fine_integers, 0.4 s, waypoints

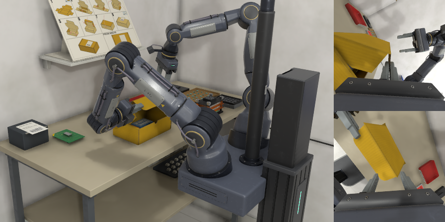R 468 -84 1094, 26 3 -96, 88 -41 23, 62. L 454 71 1024, 0 -100 0, -48 0 88, 2. Base. Camera -617 1252 1604, 58 -74 -35, -78 -62 2
46815,-8373,109387,25127,16361,3590,6235,45406,7062,102408,15363,-3941,3894,221,0,0,0

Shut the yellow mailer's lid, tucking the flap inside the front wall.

47729,-2262,108646,21923,20603,2125,6235,46000,7025,101251,14684,-6483,6482,5,1,-14,-2
